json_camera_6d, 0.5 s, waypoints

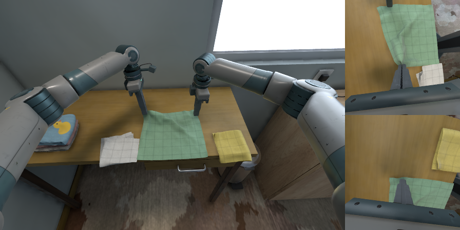R 116 -10 822, -2 70 72, 9 72 -69, 0. L -130 -18 783, 16 81 57, 6 57 -82, 2. Base. Head -3 49. Camera 1488, 0 -66 -76
{"right": {"position": [0.116, -0.010, 0.822], "rotation": [0.996, -0.047, 0.076, 0.087, 0.716, -0.692], "gripper": 0.000}, "left": {"position": [-0.130, -0.018, 0.783], "rotation": [0.986, -0.160, -0.044, 0.056, 0.571, -0.819], "gripper": 0.002}, "base": [0.000, 0.000, 0.000], "head": [-0.050, 0.851]}

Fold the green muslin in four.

{"right": {"position": [0.113, -0.014, 0.825], "rotation": [0.994, -0.076, 0.075, 0.107, 0.741, -0.663], "gripper": 0.024}, "left": {"position": [-0.130, -0.018, 0.783], "rotation": [0.986, -0.160, -0.044, 0.056, 0.570, -0.820], "gripper": 0.000}, "base": [0.000, 0.000, 0.000], "head": [-0.051, 0.851]}
